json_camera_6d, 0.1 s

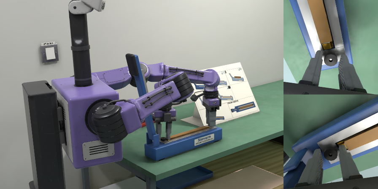R 93 182 1871, -1 98 20, 96 -5 29, 32. L 323 131 2026, 5 97 25, -19 -24 95, 32. Base. Camera 736, -5 -97 -25
{"right": {"position": [0.093, 0.182, 1.871], "rotation": [-0.295, -0.199, 0.935, 0.956, -0.047, 0.291], "gripper": 0.032}, "left": {"position": [0.323, 0.131, 2.026], "rotation": [-0.980, 0.092, -0.176, -0.193, -0.237, 0.952], "gripper": 0.032}, "base": [0.000, 0.000, 0.000]}

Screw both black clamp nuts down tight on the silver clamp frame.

{"right": {"position": [0.094, 0.182, 1.871], "rotation": [-0.171, -0.206, 0.963, 0.985, -0.020, 0.171], "gripper": 0.013}, "left": {"position": [0.323, 0.130, 2.026], "rotation": [-0.997, 0.061, -0.054, -0.068, -0.247, 0.967], "gripper": 0.013}, "base": [0.000, 0.000, 0.000]}
